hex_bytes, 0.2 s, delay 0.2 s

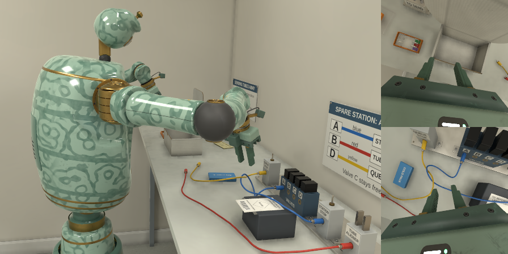R 192 361 1086, 26 94 23, 68 -1 -74, 33. L -128 313 1707, 49 85 17, 32 1 -95, 50. Base. Camera 506, 1 23 97, 100 -3 0

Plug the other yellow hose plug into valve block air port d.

8EE57B89E8537FA702B428008008008008008008BD800800800
